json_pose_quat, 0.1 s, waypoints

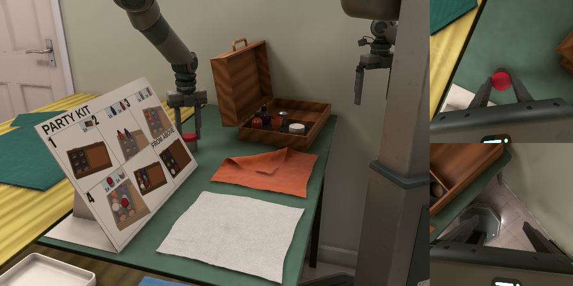R 371 -239 130, 0 0 -100, 0 -100 0, 128. L 461 442 51, 0 0 -100, 1 -100 0, 53. Base. Camera -759 732 558, 88 -28 -39, -31 -95 -3
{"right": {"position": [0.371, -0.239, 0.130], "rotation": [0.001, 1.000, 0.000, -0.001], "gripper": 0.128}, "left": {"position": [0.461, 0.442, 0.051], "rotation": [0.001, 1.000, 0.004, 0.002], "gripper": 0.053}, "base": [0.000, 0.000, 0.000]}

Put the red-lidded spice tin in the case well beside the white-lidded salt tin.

{"right": {"rotation": [0.000, 1.000, 0.000, -0.001]}, "left": {"position": [0.460, 0.442, 0.102], "rotation": [0.000, 1.000, 0.004, 0.000], "gripper": 0.041}, "base": [0.000, 0.000, -0.001]}
